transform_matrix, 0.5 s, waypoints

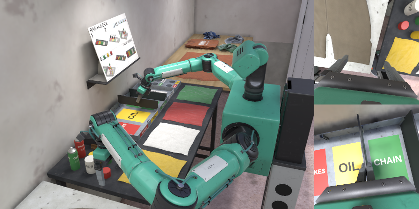R 763 -391 75, 43 1 -90, 0 -100 -1, 4. L 495 424 228, 0 0 -100, 0 -100 0, 110. Base. Camera 29 1098 922, 33 -82 -47, -93 -36 -3
right matrix: 0.905 0.002 0.426 0.763 -0.001 -1.000 0.007 -0.391 0.426 -0.007 -0.905 0.075; gripper: 0.004
left matrix: 1.000 0.000 -0.002 0.495 0.000 -1.000 -0.001 0.424 -0.002 0.001 -1.000 0.228; gripper: 0.110
base: 0.000 0.000 0.000

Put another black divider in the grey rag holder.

right matrix: 0.905 0.003 0.426 0.764 0.000 -1.000 0.007 -0.391 0.426 -0.006 -0.905 0.065; gripper: 0.002
left matrix: 1.000 0.000 -0.003 0.495 0.000 -1.000 -0.001 0.424 -0.003 0.001 -1.000 0.228
